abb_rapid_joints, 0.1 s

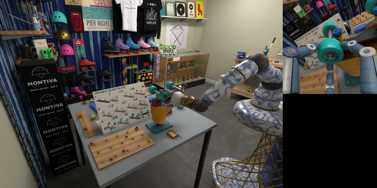R joints -50 59 -17 76 -80 65 -77, 691 214 1040, 79 -59 -17, -41 -31 -86, 52, tips 0 -32 146, 30 17 146, -31 18 146. Torso joints 571. Base. Camera 589 1066 1424, 26 -88 -40, -96 -28 0
MoveAbsJ [-50.1,59.2,-17.1,75.7,-80.3,64.5,-77.4], vmax, fine, tool0;
g_MoveTo 52.2;
Set_thumb [0.0,-32.4,146.1];
Set_index [30.0,16.8,146.4];
Set_middle [-30.6,18.2,146.5];
Set_torso [570.5];
Set_base [0.0,0.0,0.0];

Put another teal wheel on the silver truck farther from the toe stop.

MoveAbsJ [-50.1,59.3,-17.1,75.6,-80.4,64.6,-77.3], vmax, fine, tool0;
g_MoveTo 38.8;
Set_thumb [0.0,-33.4,146.1];
Set_index [29.0,16.8,146.4];
Set_middle [-29.6,18.2,146.5];
Set_base [0.1,0.0,0.0];
